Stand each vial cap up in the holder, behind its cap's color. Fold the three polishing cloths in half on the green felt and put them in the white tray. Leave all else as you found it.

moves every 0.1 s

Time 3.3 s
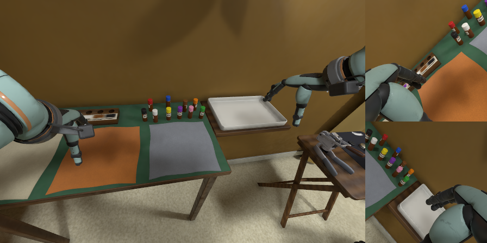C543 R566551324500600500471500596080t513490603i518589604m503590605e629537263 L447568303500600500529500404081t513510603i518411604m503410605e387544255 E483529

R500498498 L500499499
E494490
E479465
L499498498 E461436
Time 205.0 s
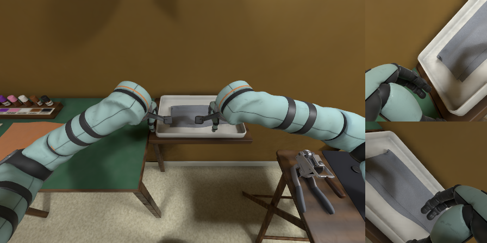C549 R525593332500600500500500600043t513511604i518568605m503568605e597559288 L475593332500600500501500400044t512489604i518432606m504433606e410579285 E500534

L500498498 B500503500
B499510500
B498518500
B498525500
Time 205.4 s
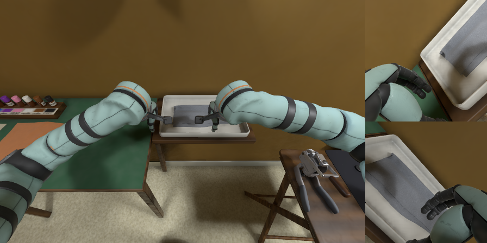C549 R524593332500600500500500600043t513511604i518568605m503568605e597559288 L474593331500600500501500400044t512489604i518432606m504433606e410578285 E500534

B497532500
B496539500
B496545500
B495550500
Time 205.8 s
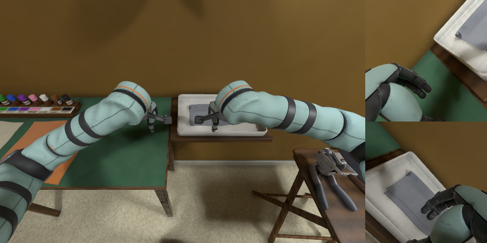C549 R524593332500600500500500600043t513511604i518568605m503568605e599559289 L474593331500600500501500400044t512489604i518432606m504433606e412578285 E500534

B495555500
B494560500
B494564500
B494566500
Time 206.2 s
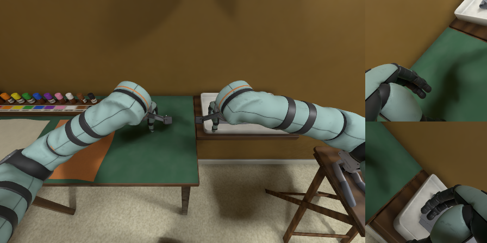C549 R525593332500600500500500600043t513511604i518568605m503568605e600559289 L475593331500600500501500400044t512489604i518432606m504433606e414578285 E500534

B493568500
B493570500
B493571500
B493570500
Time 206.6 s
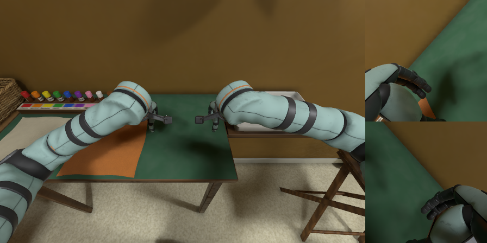C549 R525593332500600500500500600043t513511604i518568605m503568605e601559289 L475593331500600500501500400044t512489604i518432606m504433606e414578285 E500534

B494569500
B494568500
B494565500
B494562500
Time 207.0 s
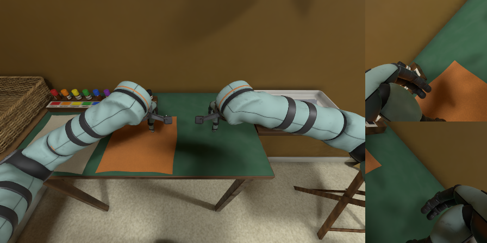C549 R525593332500600500500500600043t513511604i518568605m503568605e601559288 L475593331500600500501500400044t512489604i518432606m504433606e414578285 E500534

B494558500
B495553500
B495548500
B496542500
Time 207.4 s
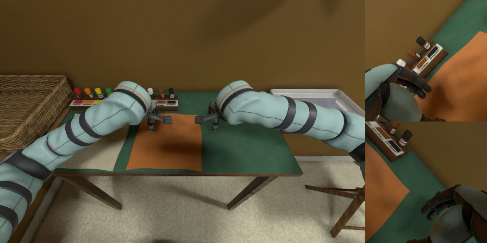C549 R525593332500600500500500600043t513511604i518568605m503568605e600559288 L475593331500600500501500400044t512489604i518432606m504433606e413578285 E500534

B497536500
B497529500
B498522500
B499515500
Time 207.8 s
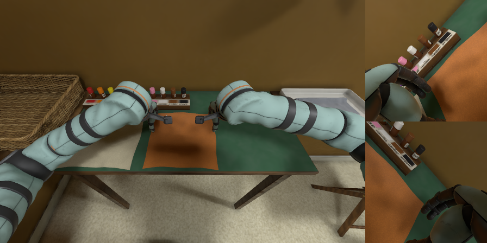C549 R525593332500600500500500600043t513511604i518568605m503568605e599559288 L475593331500600500501500400044t512489604i518432606m504433606e412579285 E500534

B499508500
hold
hold
hold
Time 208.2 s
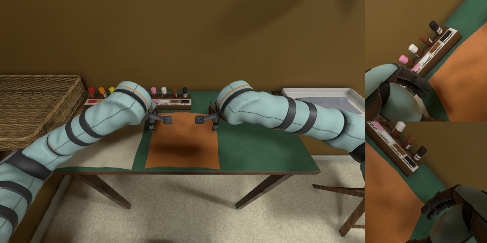C549 R525593332500600500500500600043t513511604i518568605m503568605e597559288 L475593331500600500501500400044t512489604i518432606m504433606e410578285 E500534

hold
hold
R500503499t500497500i500503500m500503500 L500503499t500503500i500498500m500497500
R501508499 L501508499
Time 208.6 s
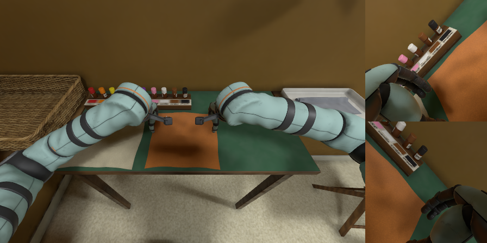C549 R525594332500600500500500600046t513510604i518569605m503569605e597559288 L475594331500600500501500400046t512490605i518431606m504431606e410579285 E500534

R502514499i500502500 L501513499i500498500
R503518499501500500500 L501518499501500500500
R503520498 L501520500
R502519498 L501520499
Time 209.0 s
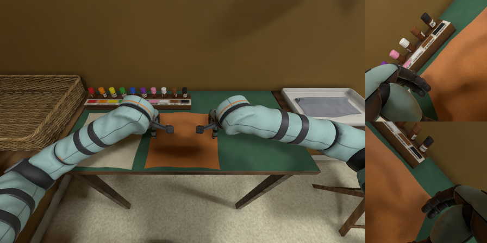C549 R526603332500600501500499600049t513509604i518570605m503570605e598565286 L475603332500600501501501400049t512491604i518430606m504430606e410584282 E500534

R501518499501500500500 L500518499
R501516499 L500515499501501500500
R500511499 L500510499
R500505499 L500506499
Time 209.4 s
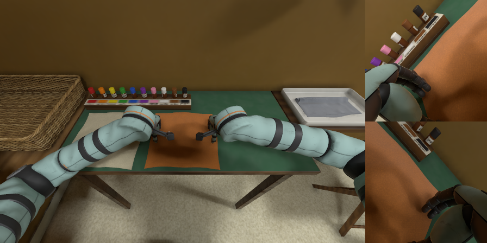C549 R526609332500600501500499600049t513509604i518570605m503570605e598569284 L475609332500600501500501400049t512491604i518430606m504430606e410588279 E500534

R500501499
hold
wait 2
R500500499 L500500499
R500503498 L500502499500499500500
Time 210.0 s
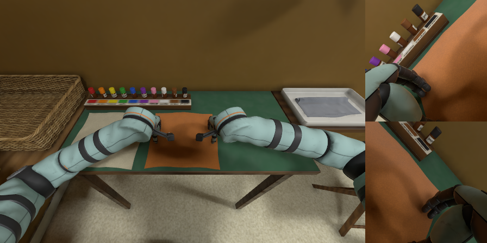C549 R527610332500600501500499600049t513509604i518570605m503570605e598570284 L476610332500600501500501400049t512491604i518430606m504430606e410588279 E500534

R500503498 L500502499
R500501499 L500501499
R500500499 L500501499
R500500499
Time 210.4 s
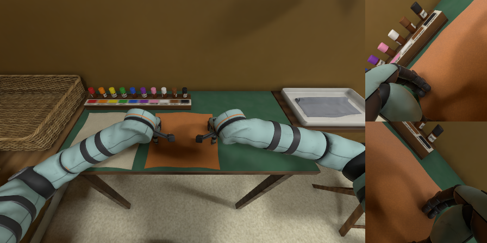C549 R526611332500600501500499600049t513509604i518570605m503570605e598571284 L476611332500600501501501400049t512491604i518430606m504430606e410589278 E500534

R500501499 L500500499
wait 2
L500500499m499500499
Rt500499500
hold
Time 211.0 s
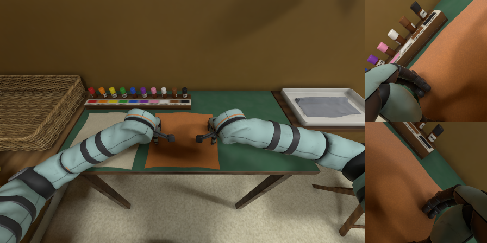C549 R526611332500600501500499600049t512509604i518570605m503571605e598571284 L476612332500600501501501400049t512491604i518430606m503430605e410589278 E500534

hold
R500501499t500505500i500494500m500495500 L500500499t500495500i500504500m500505501
hold
Li500504500
Rt500505500i500495500m500495500 L500501499t500495500i500505500m500505500
